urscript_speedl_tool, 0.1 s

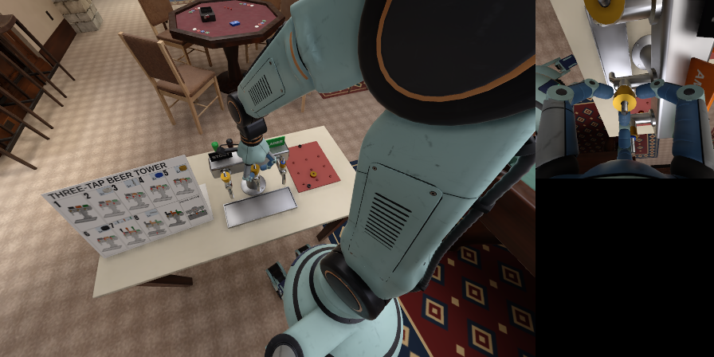R -43 502 344, 0 100 0, 36 0 93, 34, tips 0 -25 132, 22 12 133, -22 12 132. Base. Camera 741, 0 85 53, 100 0 0

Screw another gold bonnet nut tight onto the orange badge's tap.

speedl(in_tool([0.000, 0.000, 0.000, 0.00, 0.00, -2.09]), a=5)
rq_move(194)
set_thumb([0.000, 0.000, 0.000])
set_index([0.000, 0.000, 0.000])
set_middle([0.000, 0.010, -0.002])
set_base([0.000, 0.000, 0.00])
